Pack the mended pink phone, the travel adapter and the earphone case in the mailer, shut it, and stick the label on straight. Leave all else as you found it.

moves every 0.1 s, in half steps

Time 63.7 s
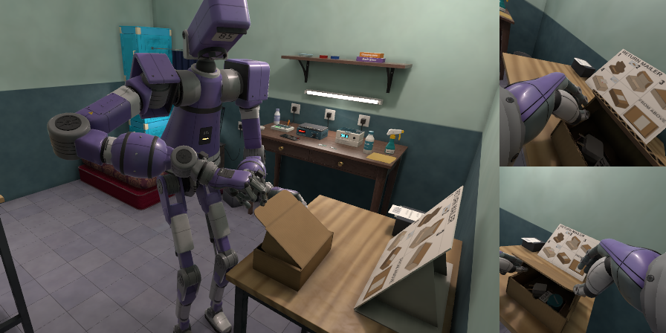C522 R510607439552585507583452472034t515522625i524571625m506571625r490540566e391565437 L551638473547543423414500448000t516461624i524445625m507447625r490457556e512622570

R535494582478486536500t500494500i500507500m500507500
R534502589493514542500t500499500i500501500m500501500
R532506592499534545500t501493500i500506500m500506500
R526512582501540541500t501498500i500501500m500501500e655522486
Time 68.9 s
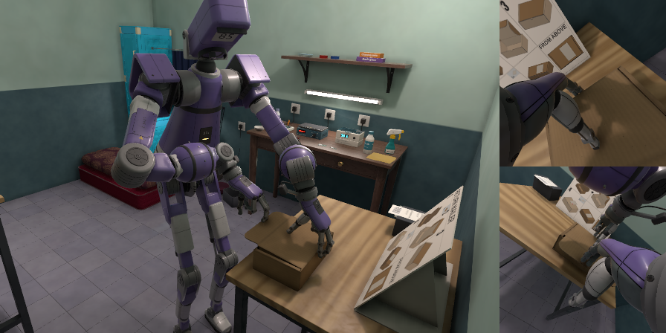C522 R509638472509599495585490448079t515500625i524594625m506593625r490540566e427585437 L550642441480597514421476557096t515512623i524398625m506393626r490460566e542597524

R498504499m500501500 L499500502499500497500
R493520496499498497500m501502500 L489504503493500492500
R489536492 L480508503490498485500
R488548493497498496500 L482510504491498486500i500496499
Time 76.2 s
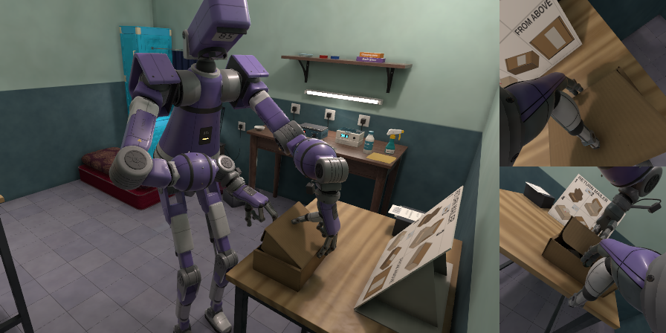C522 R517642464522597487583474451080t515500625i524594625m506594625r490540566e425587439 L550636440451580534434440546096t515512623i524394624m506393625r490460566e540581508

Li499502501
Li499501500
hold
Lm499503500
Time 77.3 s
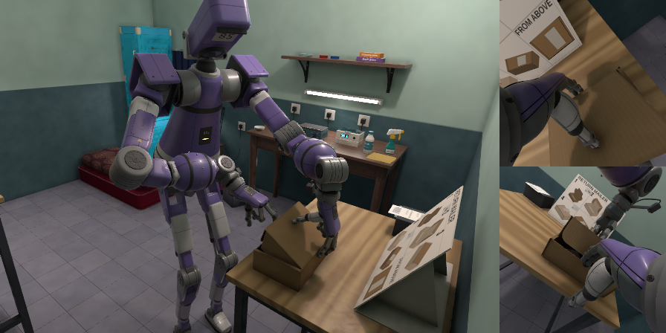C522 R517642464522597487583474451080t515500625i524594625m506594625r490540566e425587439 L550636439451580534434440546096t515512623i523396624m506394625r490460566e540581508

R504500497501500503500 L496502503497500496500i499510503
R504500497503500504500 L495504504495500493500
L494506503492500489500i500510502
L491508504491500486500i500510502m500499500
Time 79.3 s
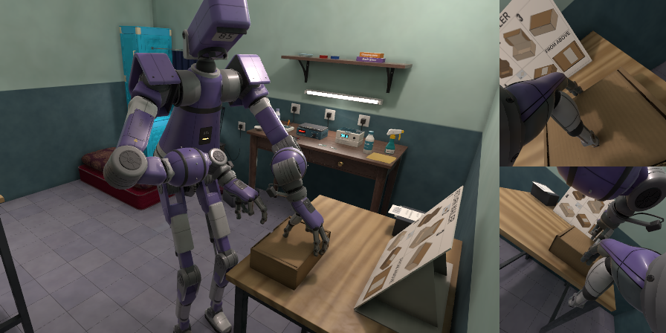C522 R508640471518598490584479450080t515500625i524594625m507595625r490540566e422587439 L547643442491599506419489557096t516510623i523403627m506394626r490460566e541600528

Lt500497501
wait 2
Li501502501
Lt500498500
Li501501500
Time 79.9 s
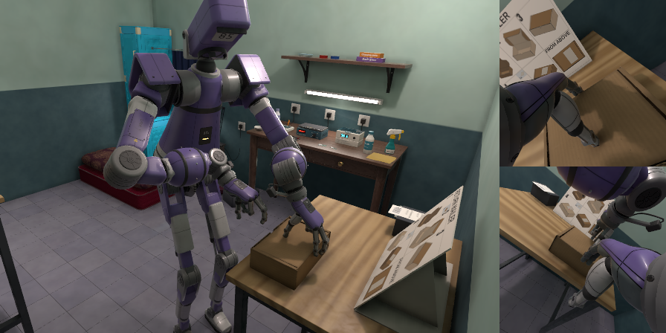C522 R508640471518598490584479450080t515500625i524594625m507595625r490540566e422587439 L547643442491599506419489557096t516509623i524403627m506394626r490460566e541600528

Lt499498500
Li500500499
Lt499498501i500501501
Li499502501
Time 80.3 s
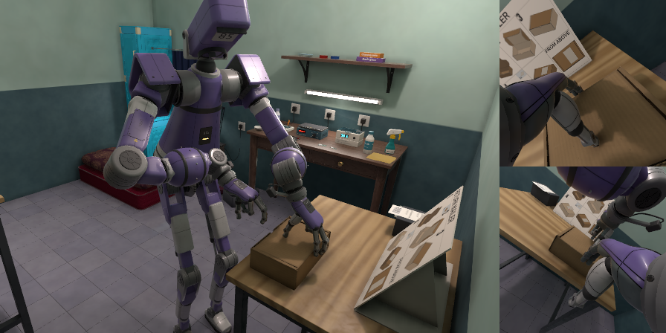C522 R508640471518598490584479450080t515500625i524594625m507595625r490540566e422587439 L547643442491599507419489557096t515510623i524402626m506394626r490460566e541600528

Lt500497501i500499500
Lt500498500i500495499
Li500493498
Li500494498
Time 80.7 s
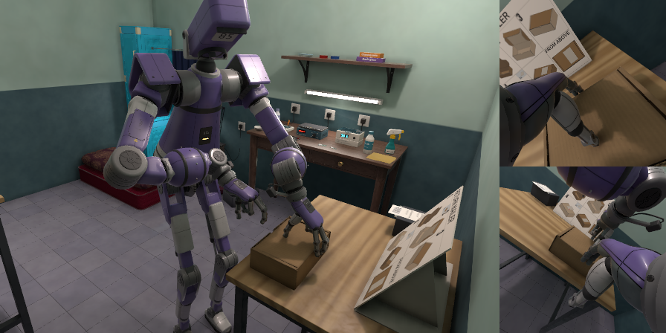C522 R508640471518598490584479450080t515500625i524594625m507595625r490540566e422587439 L547643442491599507419489557096t515509623i524397625m506394626r490460566e541600528

hold
Li500498499
Li500499500
hold
hold
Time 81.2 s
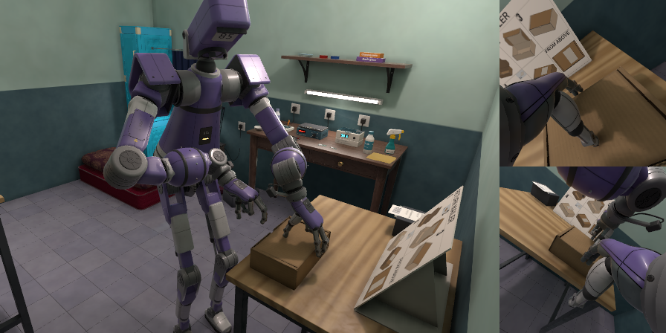C522 R508640471518598490584479450080t515500625i524594625m507595625r490540566e422587439 L547643442491599507419489557096t515509623i524394624m506394626r490460566e541600528

hold
hold
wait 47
L504478500498500499500
L512454504497500496500
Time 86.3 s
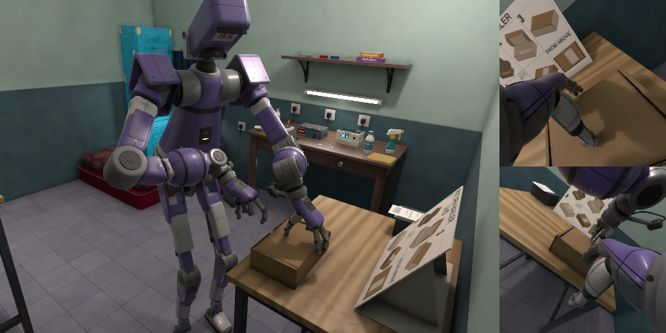C522 R508640471518598490584479450080t515500625i524594625m507595625r490540566e422587439 L548640442492599506419490557096t515508623i524394624m506394626r490460566e541600528

L532440522492500489500t499500501
L552450544487500482500i500502500m500502499
L570474565482500474500t500502500i500501500m500501499e549506590
L579498572479500471500t500497501i500501501m500502500e545508606
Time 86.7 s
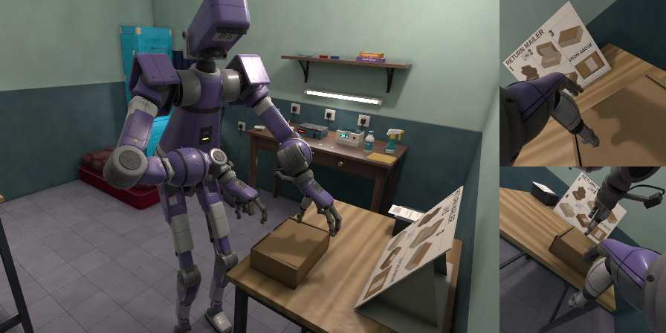C522 R508640471518598490584479450080t515500625i524594625m507595625r490540566e422587439 L559632451506600496418507557096t515509624i523396624m506396625r490460566e549600538

L583508574478500470500i500503501e538504616
L585506575476500469500t500492502i500506502m500503501e532498617
L586504576477500467500t500497500i500501500m500502500
R500500500 L584506577479500468500t500493500i500502499m500507500
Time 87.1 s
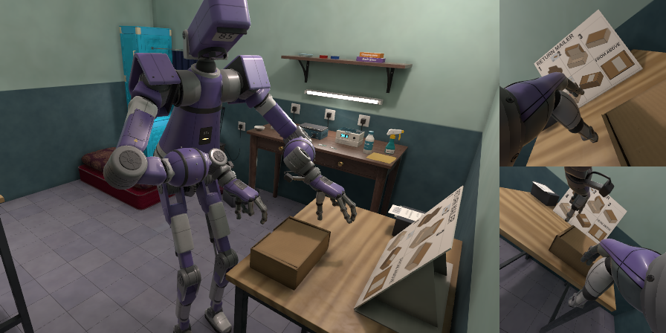C522 R508640471518598490584479450080t515500625i524594625m507595625r490540566e422587439 L578633466528594480423534554088t515503625i523402627m506398626r490460566e556600562

L585506575477500467500t500492500i500506499m500511500
L585508575477500467500t500490500m500511500e507476597
L586512576477500467500t500491500m500511500
L587514574478500470500t500491500i501505499m500511500
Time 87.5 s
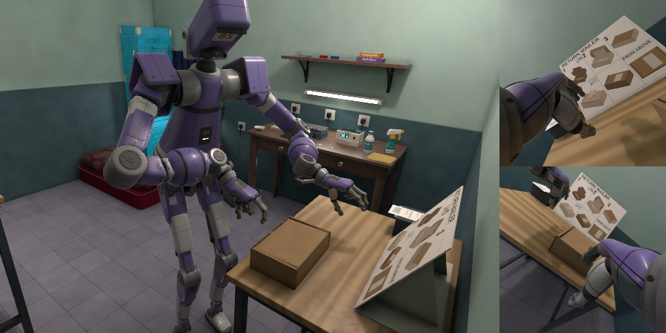C522 R508640471518598490584479450080t515500625i524594625m507595625r490540566e421587439 L596634481548581466434559547066t515492625i523409626m506412626r490460566e557595581

L589516575478500470500t500491500i501509500m500511500
L588512572477500467500t500491500i500510500m500506500e490490544
L586510573477500467500t500491500i500510500m500505500e492494532
L586510573477500467500t500492500i500511500m500505500e492500519
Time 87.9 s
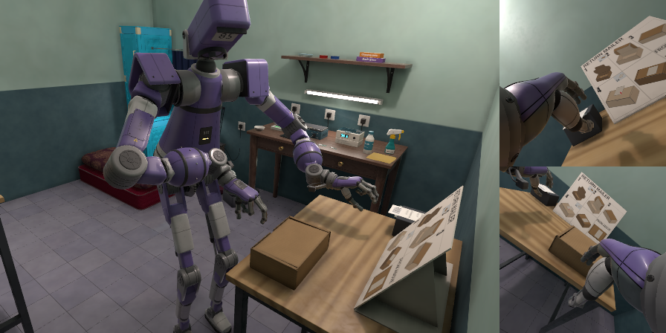C522 R508640471518598490584479450080t515500625i524594625m507595625r490540566e421587439 L614636496564562454450579536045t515481625i524421626m506422626r490460566e555593592

L584514568478500470500t500498500i500507500m501505500e494510499
L583514553480500473500t500497500i500507500m501506500e497514476
L565518528487500482500t500499499i500502499m500501499
L544514503492500489500t500493499i500504499m500503499r500500499
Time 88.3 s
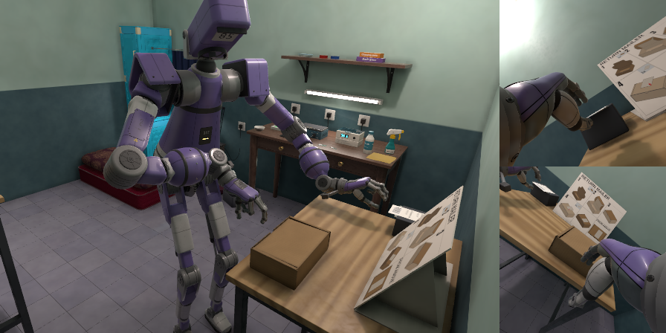C522 R508640470518598490584479450080t515500625i524594625m507595625r490540566e422587439 L630638504572545448464589526035t515478624i524429625m506427625r490460566e555595588

L522512493t500499500i500501500m500502500r500500501
L511504497
Lt500502500r500500501
Lm500501500
hold
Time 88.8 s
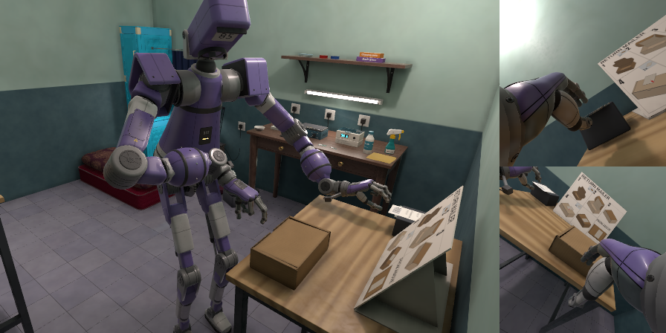C522 R508640471518598490584479450080t515500625i524594625m507595625r490540566e422587439 L632639504573543447465590525032t515477624i524430626m507429625r490460566e555597584

hold
L516502488t500499500i500502500
L530506478t500494499i500504499m500503499r500500498
L535508473t500498500i500503500m500502500r500500499
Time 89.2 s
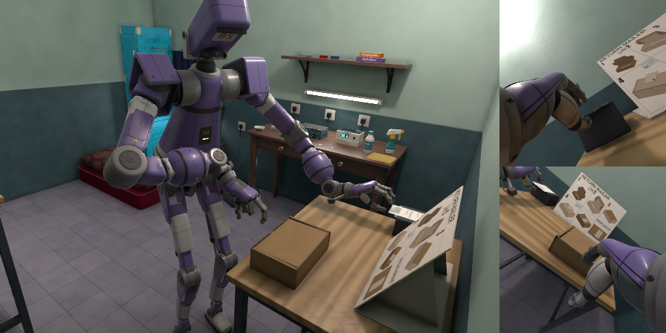C522 R508640471518598490584479450080t515500625i524594625m507595625r490540566e422587439 L636640501573543447465590525027t515474624i524432625m507431625r490460565e555598580

L530508478t500496500i500504500m500505500
L519506485t500500501i500501500m500501500r500500501
Lt500495499i500503499m500502499r500499500
Lt500499500i500501500m500502500r500500501
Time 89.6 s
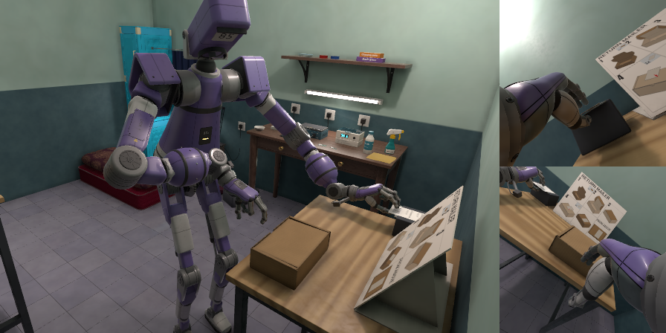C522 R508640471518598490584479450080t515500625i524594625m507595625r490540566e422587439 L639641498573543447465590525021t515471624i524436625m506434625r490459566e556599573

Lt500498499i500501500m500501500r500501500
Lt500494499i499503500m500503500r500500498
Lt500497500i500504500m500503500r500500499
Lt500498501i500504500m500504500r500500501
Lt500499501i500504500m500504500
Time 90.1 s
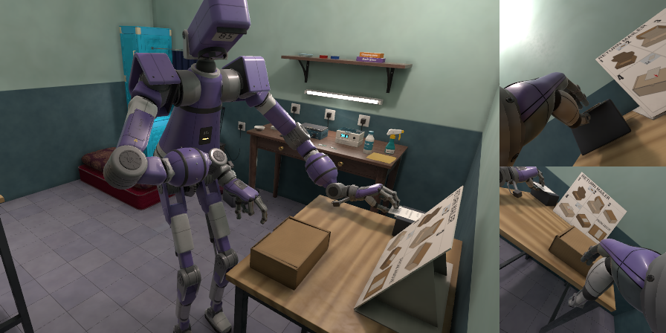C522 R508640471518598490584479450080t515500625i524594625m507595625r490540566e422587439 L639641498573543447465590525014t515468624i524439625m506438625r490460565e556599574

Lt500498500i500504500m500504500r500500501
Lt500496500i500504500m500504500
Lt500496500i500504500m500504500
Lt500496500i500505500m500504500
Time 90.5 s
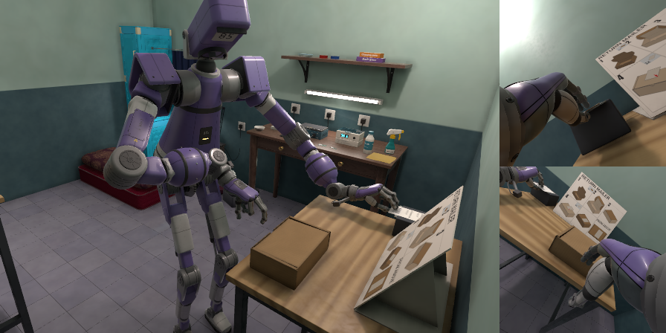C522 R508640471518598490584479450080t515500625i524594625m507595625r490540566e422587439 L639641498573543447465590525006t515464624i524444625m506443625r490460566e556599574

Lt500496500i500505500m500504500
Lt500496500i500505500m500504500
Lt500501500i500501500m500504500
Lt500495498i499503498m500501499r500500499
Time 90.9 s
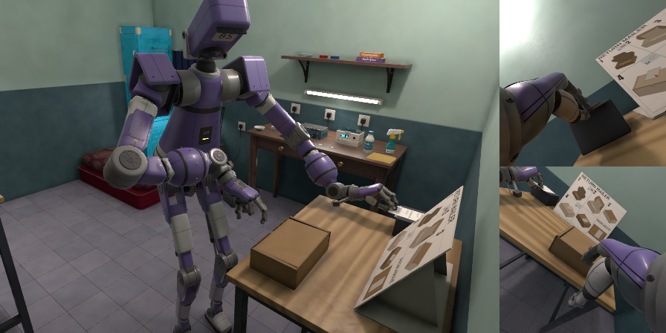C522 R508640471518598490584479450080t515500625i524594625m507595625r490540566e422587439 L639641498573543447465590525001t515463625i524447626m507447625r490460566e556599574

Lt501489496i498505497m499502498r500500497
Lt501485494i498507497m499504497
Lt501487495r500500497
Lr500500497
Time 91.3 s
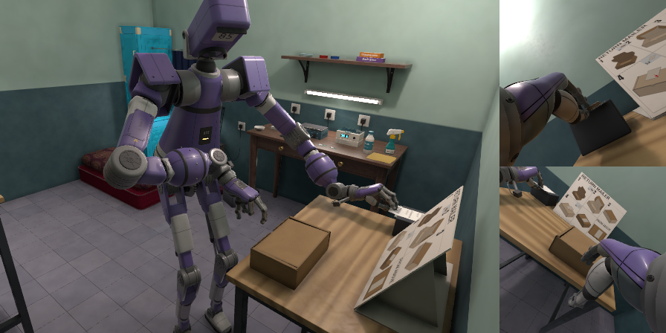C522 R508640471518598490584479450080t515500625i524594625m507595625r490540566e422587439 L639641498573543447465590525000t515460623i524447625m506447624r490460563e556599573

Lt501489496i498508497
Lr500500497
L500498500r500499497
L500482500
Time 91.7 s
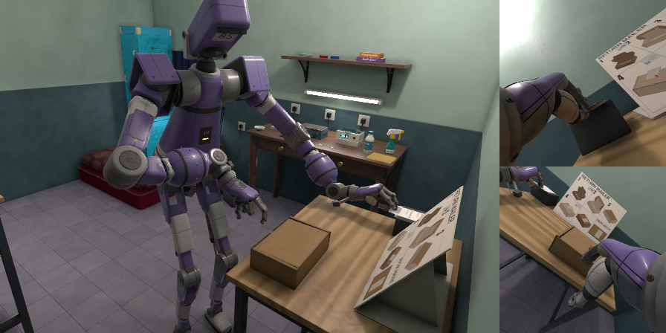C522 R508640471518598490584479450080t515500625i524594625m507595625r490540566e422587439 L639641498573543447465590525000t515460623i523447625m506447624r490460559e556599574

L503462499r500499497
L505440498
L506426497
L506416494m500505498r500499499
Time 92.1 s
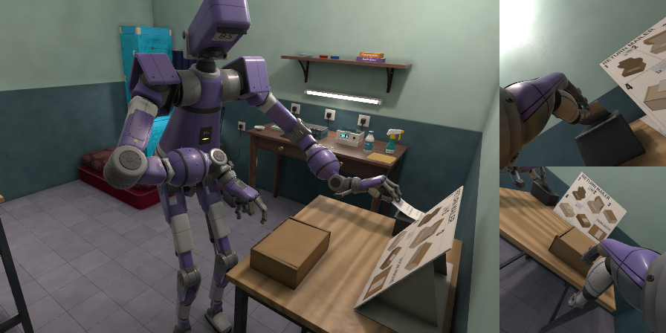C522 R508640471518598490584479450080t515500625i524594625m507595625r490540566e422587439 L640630498573543448465590525000t515459623i523448625m506447624r490459556e558594581

L498420490
L467440478
L428470466498500499500
L400492458497500496500
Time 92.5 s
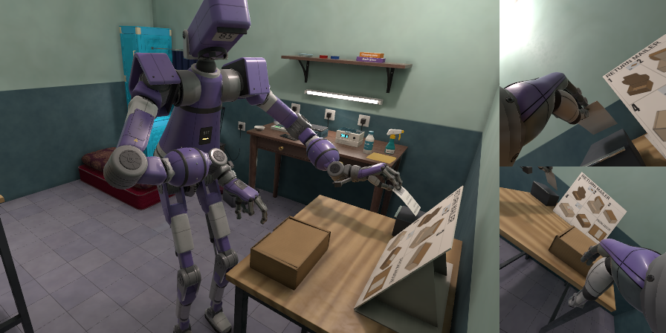C522 R508640471518598490584479450080t515500625i524594625m507595625r490540566e422587439 L634618494573543447465590525000t515459623i523449625m506447624r490458556e559592587

L395500455496500495500e478528499
L396504453496500495500e478530490
R501496498i500496500m500497500 L396504453497500496500
R505476496500496500500t500503499m500496500 L395502455497500496500
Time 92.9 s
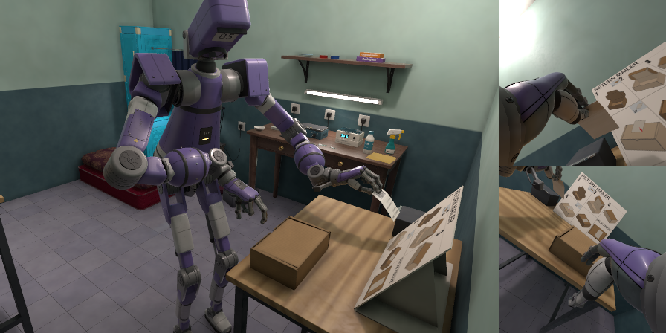C522 R508640471518598490584479450079t515500625i524593625m507594625r490540566e422587439 L612618484575540447467592523000t515459623i523449625m506447624r490458556e554598586

R513458489501490503500t500506499i500494500m500494500e509464480 L397502456497500496500
R534456471501478507500t500510499i500494500m500495500e514442469 L397504456496502495500
R553464451501464512500t500506500i500492500m500493500e518428467 L398502457
R568474437501454512500t500509500i500493500m500489500e525420466 L395504455497500496500
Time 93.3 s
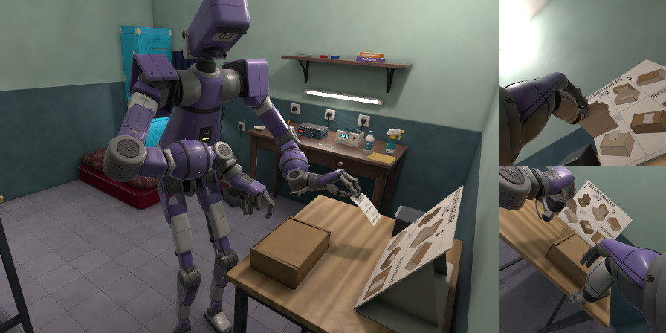C522 R514632465514599492591484463063t515508624i524585625m507587625r490540566e424577433 L591618475575537446470593521000t515459623i523449625m506447624r490458556e546606580

R572480434502450513500t500508500i500493500m500488500e536416472 L395504455497500496500
R571480436502452513500t500512500i500490500m500488500e548416478 L398506454497500496500
R573470437501452512500t500510500i500488500m500488500e560408485 L398504454497500496500
R565474442502456510500t500510500i500488500m500488500 L405506458497500496500
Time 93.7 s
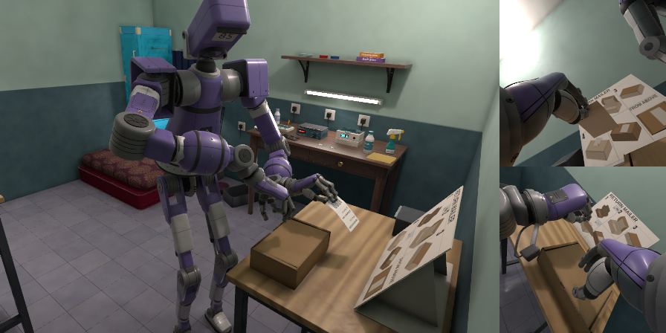C522 R528628452507600496600493497038t515520624i524573625m507572625r490540566e434559429 L569619466577534446472594520000t515459623i523449625m506447624r490458556e535615571

R563472443502460510500t500509500i500489500m500490500e563442505 L412504462497502496500
R560476444502462510500t500509500i500489500m500488500e562478511 L413502463497502496500
R563478445502460510500t500509500i500490500m500495500 L411502463
R559482450502460510500t500509500i500495500m500495500 L406504459497500496500
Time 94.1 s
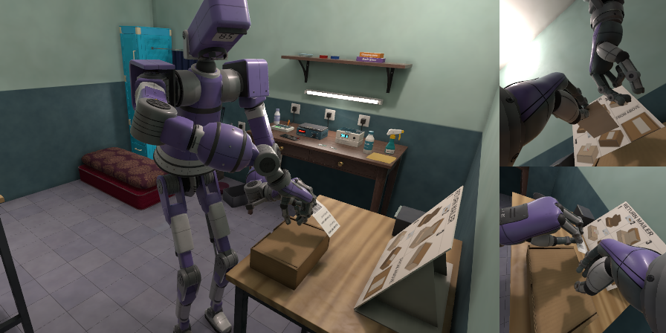C522 R541623441500600498597500524014t515530624i524560625m507559625r490540566e447553430 L551620458577532445474595518000t515459623i523449625m506447624r490458556e525619563

R549482460501466507500t500499500i500499500 L405506453
R532490474500476504500t500503499i499497499m499495499r500500499 L411516450
R517496486499488502500t500502500i500498500m500499500r500499500 L431530456498502499500
R505506496t500504499m500499499r500500499 L452542467500502500500
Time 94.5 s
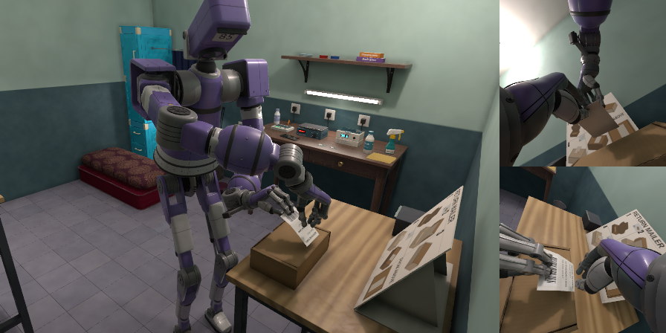C522 R548620435497600499591503541006t515535624i523556625m506555625r490540566e458557435 L534623449578529444476596517000t515459623i523449625m506447624r490458556e513621551

R497524501t501508498i499497499m500497498r500500498 L474550486506500506500
R494538503500500500500t500502500i500501500m500501500r500500501 L486546501509500512500
R494548503t500501500i500499500m500499500r500500501 L492538507511500517500
R494546503t500504499i500497500m500498500r500500499 L494528506511500517500
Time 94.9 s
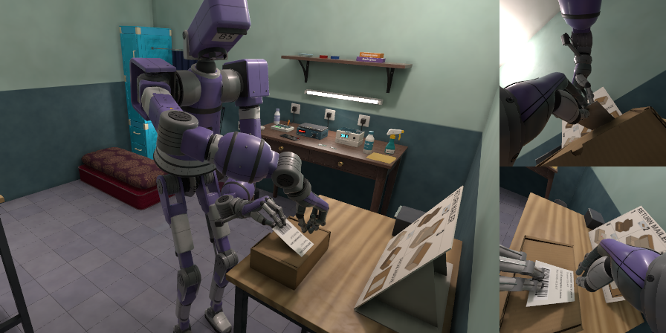C522 R547627435497600499591503541002t516539623i524556625m506555624r490540566e458561436 L530632448575537446470593522000t515459623i523449625m506447624r490458556e509622549

R495542504t499498501i500501500m500501501r500500501e502516505 L496516503
R496530503r500500501e502508505 L499508502t501491497m499506497r500499500
R499518502m500503501r500500501
hold
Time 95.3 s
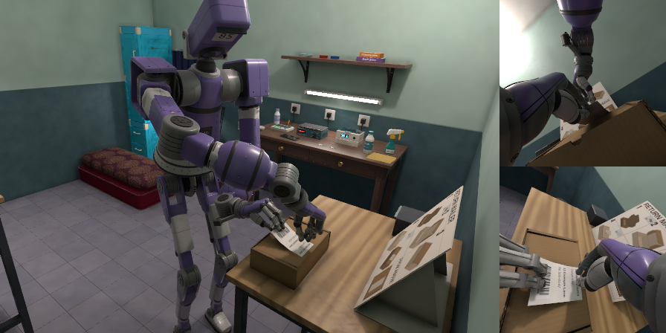C522 R546634436497600499591503541004t515537624i523556625m506556625r490540566e458563437 L529635448574542447465591524000t515459623i523449625m506448624r490457556e508622550

hold
hold
R498508499 L497500501500498500500
R498516499 L496500500500496500500
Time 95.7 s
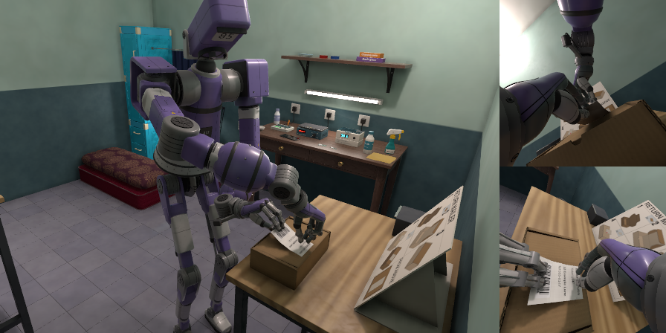C522 R546634436497600499591503541004t515537624i524557625m506556625r490540566e458564437 L529635448574542448465591524000t515459623i523449625m506448624r490457556e508622550

R498520499 L496500498500496500500
R500518500
R500520500
R500522500
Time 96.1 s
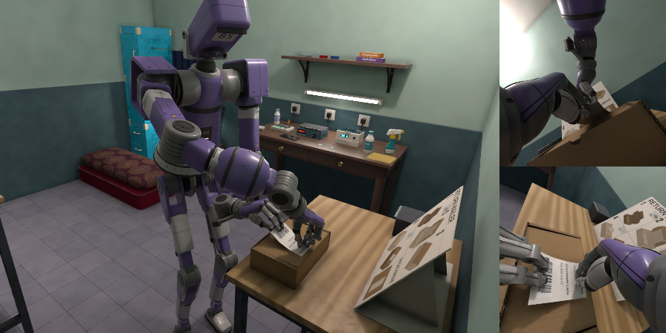C522 R546639436497600499591503541004t515537624i524557625m506556625r490540566e459567438 L528635448575542449465591523000t515459623i523449625m506448624r490457556e506622549

R500518500
R497512501
R487510507 L501500498
R476512515t501501500i501501501m500502501
